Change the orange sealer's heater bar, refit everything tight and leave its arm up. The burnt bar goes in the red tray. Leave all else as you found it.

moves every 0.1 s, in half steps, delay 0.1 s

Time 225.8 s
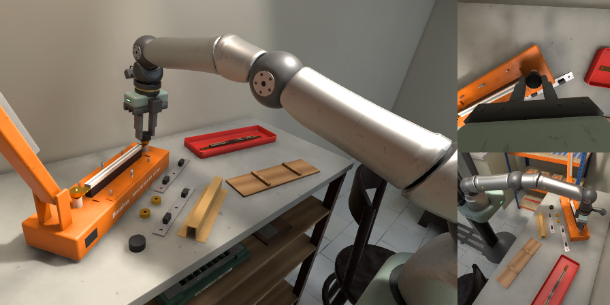C527 R452590436495600504562500578032e525527377

R500510500
R500512500
R500512500
R500512500
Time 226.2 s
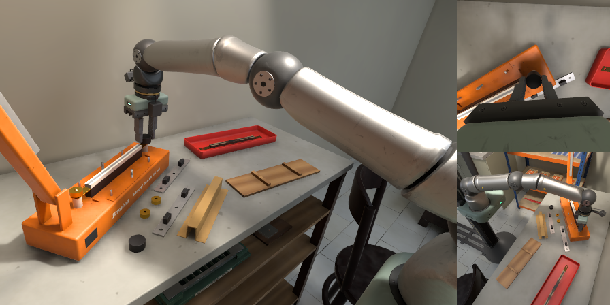C527 R452592436495600504562500578032e525527378

R500516500
R500522500
R500526500
R500528500
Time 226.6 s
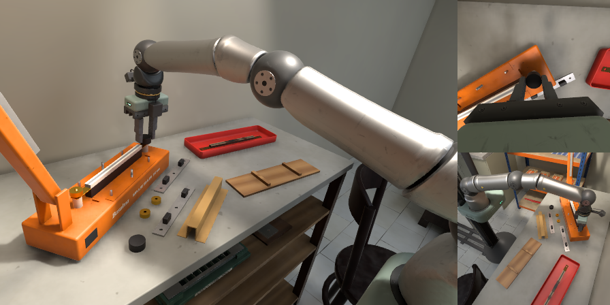C527 R452592436494600504562500578032e525527377

hold
hold
R499512498
R499500498
R499498498
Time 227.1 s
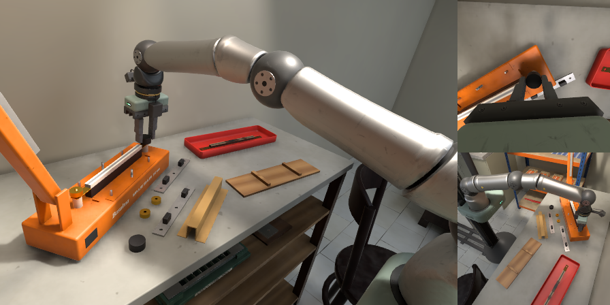C527 R452592436494600504562500578032e525527377

hold
hold
R500498500499500498512
hold
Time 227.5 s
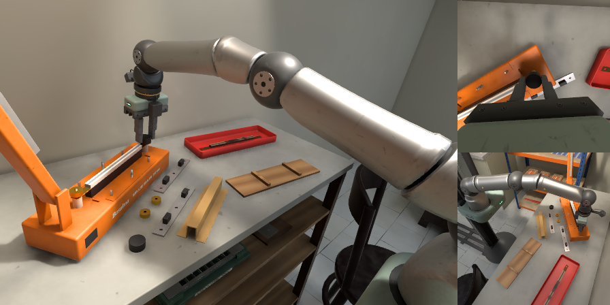C527 R452592436495600504562500578033e525527378

R502500499500500500500
R502500499
hold
hold
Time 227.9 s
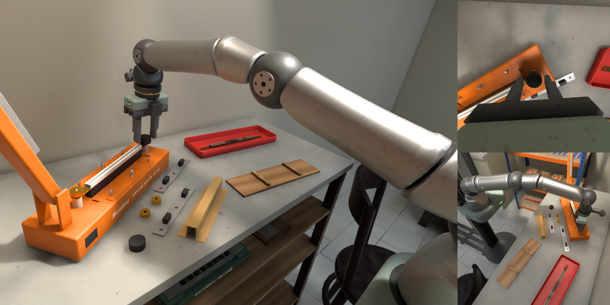C527 R452592436495600504562500578044e525527378

R500484500
R501468497500498500500
R505470482500494500500
R511484459499488498500
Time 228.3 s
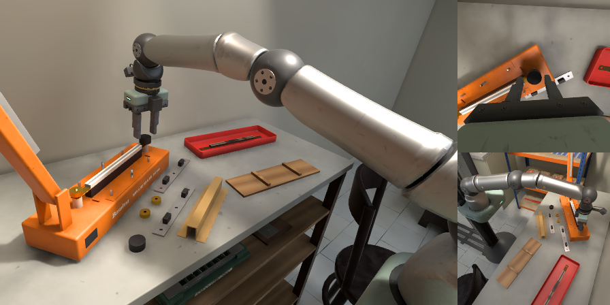C527 R452589436495600504562500579044e525526377

R517498428501480497500
R519510407501476497500
R521516396501476497500
R522522398498476497500
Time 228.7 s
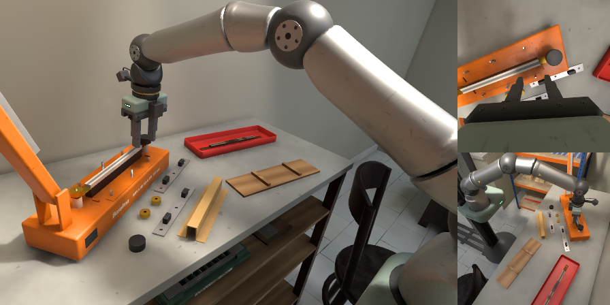C527 R455588421496600503550499586044e529507369

R521522396498476497500
R523522395498476497500
R524522397498476497500
R520522397498476497500
